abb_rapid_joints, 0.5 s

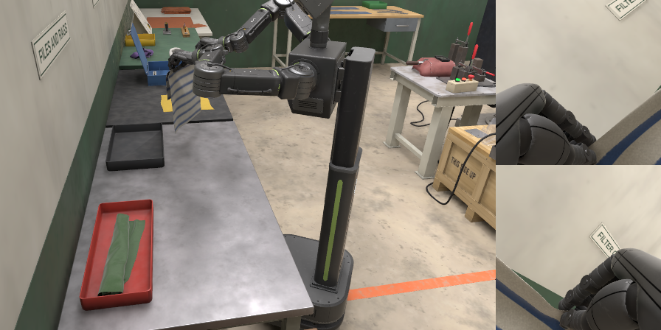R joints 131 33 -131 120 25 -65 116, 597 -112 347, 65 1 -76, 76 1 65, 0, tips 13 32 105, 22 41 105, 5 42 105, -8 36 47, -18 35 43. L joints 98 43 -93 120 20 -77 87, 596 112 347, 64 0 -77, -77 0 -64, 0, tips 12 -31 106, 20 -42 106, 5 -44 106, -8 -36 47, -18 -35 42. Torso joints 768. Base. Camera -212 1540 822, 28 -83 -49, -94 -34 3
T_ROB_R: MoveAbsJ [130.5,33.4,-131.1,120.3,25.0,-64.9,115.5], vmax, fine, tool0;
T_ROB_R: g_MoveTo 0.0;
T_ROB_R: Set_thumb [13.3,32.4,105.3];
T_ROB_R: Set_index [21.7,41.1,105.3];
T_ROB_R: Set_middle [5.3,41.5,104.6];
T_ROB_R: Set_ring [-8.2,36.2,47.0];
T_ROB_R: Set_little [-18.4,35.2,42.7];
T_ROB_L: MoveAbsJ [98.1,43.4,-92.7,120.2,19.8,-77.2,87.4], vmax, fine, tool0;
T_ROB_L: g_MoveTo 0.0;
T_ROB_L: Set_thumb [11.9,-31.1,106.0];
T_ROB_L: Set_index [19.9,-42.1,105.6];
T_ROB_L: Set_middle [4.8,-43.9,106.4];
T_ROB_L: Set_ring [-8.3,-35.9,46.7];
T_ROB_L: Set_little [-18.4,-35.2,42.4];
Set_torso [768.2];
Set_base [0.0,0.0,0.0];

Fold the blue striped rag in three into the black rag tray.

T_ROB_R: MoveAbsJ [130.5,33.4,-131.1,120.5,25.1,-65.1,115.6], vmax, fine, tool0;
T_ROB_R: Set_thumb [14.1,47.7,99.6];
T_ROB_R: Set_index [17.7,32.5,102.4];
T_ROB_R: Set_middle [4.8,37.0,102.3];
T_ROB_R: Set_ring [-8.4,35.5,47.6];
T_ROB_R: Set_little [-18.1,35.2,42.7];
T_ROB_L: MoveAbsJ [98.1,43.6,-92.6,120.4,19.8,-77.2,87.3], vmax, fine, tool0;
T_ROB_L: Set_thumb [14.2,-48.7,100.0];
T_ROB_L: Set_index [17.5,-33.6,102.4];
T_ROB_L: Set_middle [4.4,-36.3,102.3];
T_ROB_L: Set_ring [-8.4,-35.7,47.2];
T_ROB_L: Set_little [-17.8,-34.4,43.0];
Set_base [61.8,-93.1,17.0];
